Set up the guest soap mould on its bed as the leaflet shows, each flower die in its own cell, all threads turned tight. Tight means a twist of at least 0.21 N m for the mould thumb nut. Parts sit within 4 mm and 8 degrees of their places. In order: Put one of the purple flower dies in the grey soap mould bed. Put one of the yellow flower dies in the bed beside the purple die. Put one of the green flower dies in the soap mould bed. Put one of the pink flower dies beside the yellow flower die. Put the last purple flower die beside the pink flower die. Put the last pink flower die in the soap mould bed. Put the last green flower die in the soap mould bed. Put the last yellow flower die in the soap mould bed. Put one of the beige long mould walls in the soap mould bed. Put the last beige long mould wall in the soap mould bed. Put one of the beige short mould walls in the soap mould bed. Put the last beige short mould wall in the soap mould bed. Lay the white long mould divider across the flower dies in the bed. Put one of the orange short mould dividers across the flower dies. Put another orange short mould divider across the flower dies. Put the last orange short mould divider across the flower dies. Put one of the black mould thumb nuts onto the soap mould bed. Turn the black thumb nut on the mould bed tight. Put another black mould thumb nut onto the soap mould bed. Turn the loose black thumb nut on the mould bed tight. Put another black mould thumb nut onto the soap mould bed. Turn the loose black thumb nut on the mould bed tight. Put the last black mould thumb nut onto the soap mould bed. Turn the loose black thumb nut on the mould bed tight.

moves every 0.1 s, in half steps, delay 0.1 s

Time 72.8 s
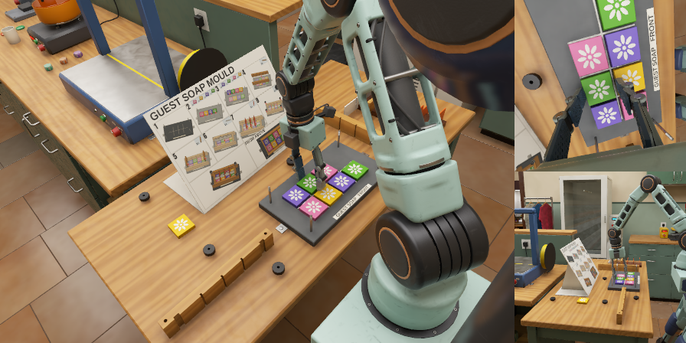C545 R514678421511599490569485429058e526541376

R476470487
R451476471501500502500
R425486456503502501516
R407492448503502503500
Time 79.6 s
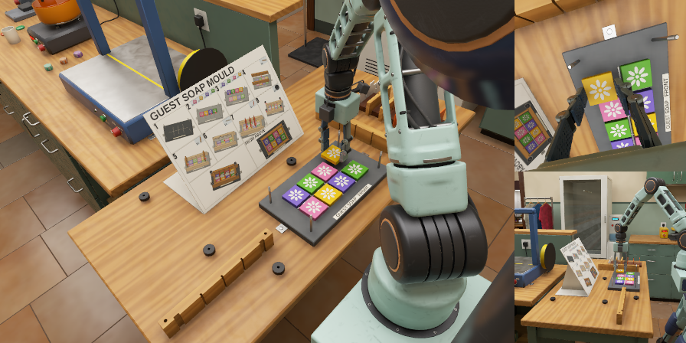C545 R533675443500600500570500428052e540543382

hold
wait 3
R500512500
R500522500
R501524502
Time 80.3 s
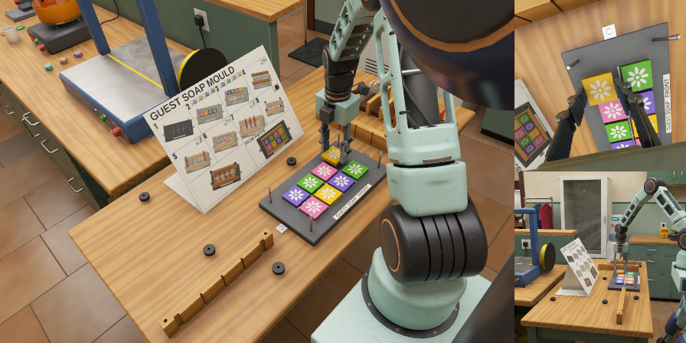C545 R533676443500600500570500428052e540543382

R501516502
hold
R500502500
hold
hold
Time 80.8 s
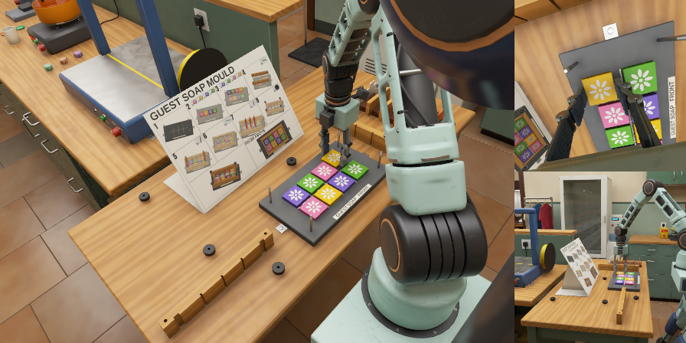C545 R534679443500600501570500428052e539545384

R500502500500500500510
R500502500500500500506
hold
hold
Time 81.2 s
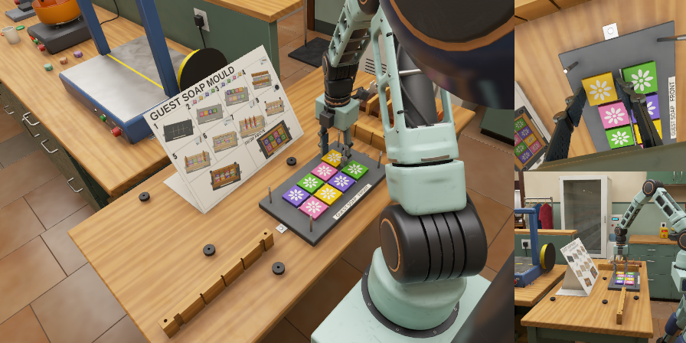C545 R534679443500600501570500428058e539545384

R498498501494500496500
R495494504483500483500
R498492501483500481500
R506496494490500489500
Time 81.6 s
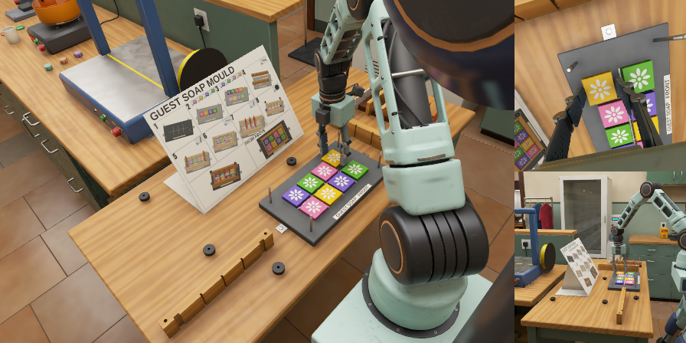C545 R533678444507599493569490429058e536548386

R517498488
R514500486
R507500491
hold
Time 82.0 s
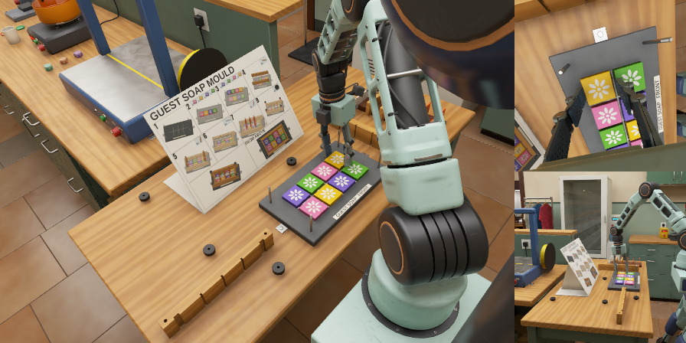C545 R535678441510599490569486429058e534548386

hold
hold
R499496503
R497488503500498500500
R497476503500492500500
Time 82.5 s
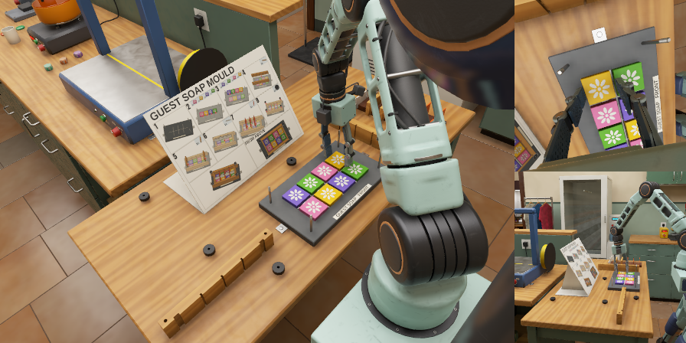C545 R535678441510599490569486429058e534548386

R499464503501484502488
R503450508501468504500
R509442514503452503500
R518442528503442503500
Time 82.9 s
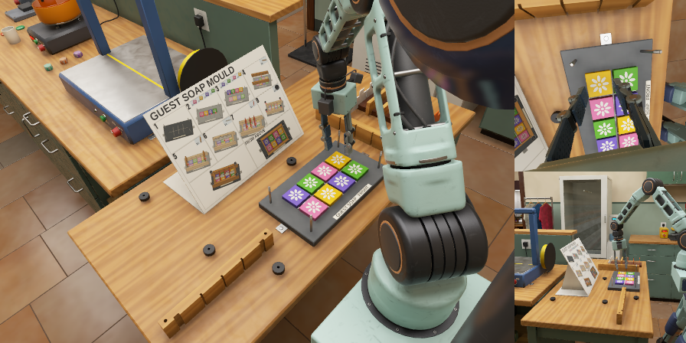C545 R536668442510599493581488443046e536544382

R526448544502436506500
R535468556500436506500e548506511
R539484563500436506500
R540494566500434506500
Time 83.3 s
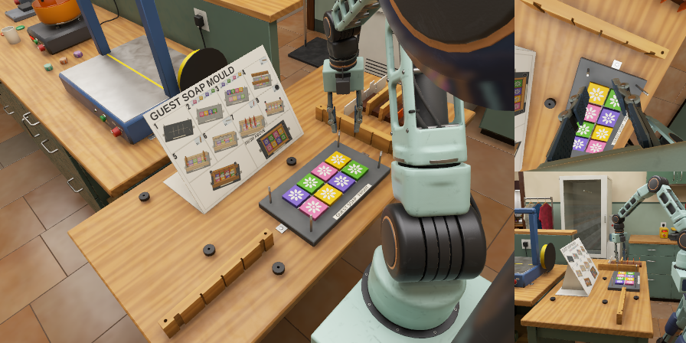C545 R542659452508600499599492488046e544541380

R538498565500434506500
R540502564498434505500
R539508563498436505500
R531524553499442504500
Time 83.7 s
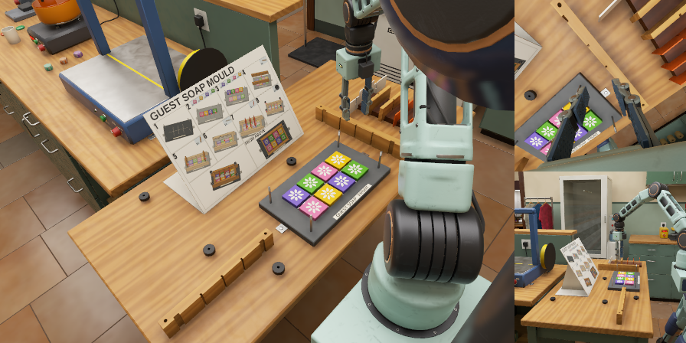C545 R551658466504600501593496537046e554549387

R524538538499448504500
R514536521499460504500
R503528509501472502500
R499514503
